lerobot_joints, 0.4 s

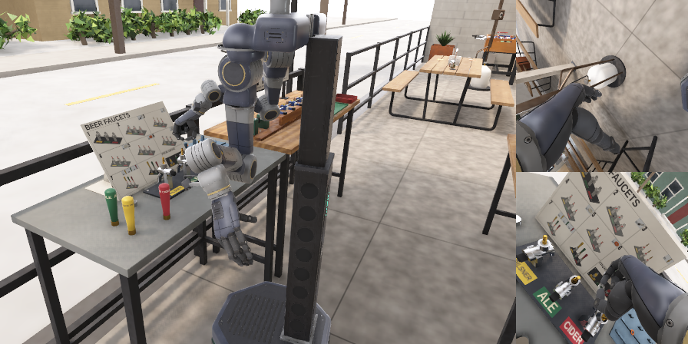R joints 56 33 -95 114 10 -81 42, 428 -99 148, -2 0 -100, 99 14 -2, 3, tips 18 33 107, 18 58 108, 6 45 65, -10 42 58, -22 41 52. L joints -2 1 92 114 -32 -100 -28, -28 463 138, -59 -43 -69, 5 -87 49, 96, tips 15 12 123, 21 -106 124, 4 -106 125, -13 -107 122, -28 -104 102. Torso joints 735. Base. Camera -269 1202 682, 26 -87 -42, -96 -30 3
{"right_j1.pos": 56.0, "right_j2.pos": 32.5, "right_j3.pos": -95.0, "right_j4.pos": 113.8, "right_j5.pos": 10.2, "right_j6.pos": -80.6, "right_j7.pos": 41.6, "right_grip.pos": 4, "right_thumb_x.pos": 17.8, "right_thumb_y.pos": 33.0, "right_thumb_z.pos": 106.5, "right_index_x.pos": 18.3, "right_index_y.pos": 58.2, "right_index_z.pos": 108.0, "right_middle_x.pos": 6.3, "right_middle_y.pos": 44.6, "right_middle_z.pos": 64.6, "right_ring_x.pos": -9.8, "right_ring_y.pos": 41.8, "right_ring_z.pos": 57.9, "right_little_x.pos": -21.8, "right_little_y.pos": 41.2, "right_little_z.pos": 52.0, "left_j1.pos": -1.7, "left_j2.pos": 1.4, "left_j3.pos": 91.5, "left_j4.pos": 114.1, "left_j5.pos": -31.6, "left_j6.pos": -100.1, "left_j7.pos": -27.5, "left_grip.pos": 100, "left_thumb_x.pos": 15.0, "left_thumb_y.pos": 12.0, "left_thumb_z.pos": 123.1, "left_index_x.pos": 21.1, "left_index_y.pos": -105.7, "left_index_z.pos": 124.2, "left_middle_x.pos": 4.0, "left_middle_y.pos": -106.2, "left_middle_z.pos": 125.3, "left_ring_x.pos": -12.5, "left_ring_y.pos": -106.9, "left_ring_z.pos": 121.5, "left_little_x.pos": -28.1, "left_little_y.pos": -104.4, "left_little_z.pos": 102.2, "t1.pos": 734.7, "forward.pos": 0.0, "left.pos": 0.0, "turn_left.pos": 0.0}

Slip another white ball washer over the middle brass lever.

{"right_j1.pos": 44.2, "right_j2.pos": 31.0, "right_j3.pos": -91.2, "right_j4.pos": 112.3, "right_j5.pos": 6.0, "right_j6.pos": -84.6, "right_j7.pos": 47.5, "right_grip.pos": 0, "right_thumb_x.pos": 17.7, "right_thumb_y.pos": 35.4, "right_thumb_z.pos": 104.9, "right_index_x.pos": 19.4, "right_index_y.pos": 54.1, "right_index_z.pos": 106.3, "right_middle_x.pos": 6.3, "right_middle_y.pos": 44.7, "right_middle_z.pos": 64.6, "right_ring_x.pos": -9.9, "right_ring_y.pos": 42.0, "right_ring_z.pos": 57.8, "right_little_x.pos": -21.2, "right_little_y.pos": 40.4, "right_little_z.pos": 52.5, "left_j1.pos": -0.1, "left_j2.pos": 1.1, "left_j3.pos": 89.8, "left_j4.pos": 114.2, "left_j5.pos": -31.4, "left_j6.pos": -100.4, "left_j7.pos": -27.3, "left_grip.pos": 100, "left_thumb_x.pos": 15.0, "left_thumb_y.pos": 12.0, "left_thumb_z.pos": 123.1, "left_index_x.pos": 21.1, "left_index_y.pos": -105.7, "left_index_z.pos": 124.2, "left_middle_x.pos": 4.0, "left_middle_y.pos": -106.2, "left_middle_z.pos": 125.3, "left_ring_x.pos": -12.5, "left_ring_y.pos": -106.9, "left_ring_z.pos": 121.5, "left_little_x.pos": -28.2, "left_little_y.pos": -104.4, "left_little_z.pos": 102.2, "t1.pos": 734.3, "forward.pos": -0.1, "left.pos": -0.1, "turn_left.pos": 0.0}
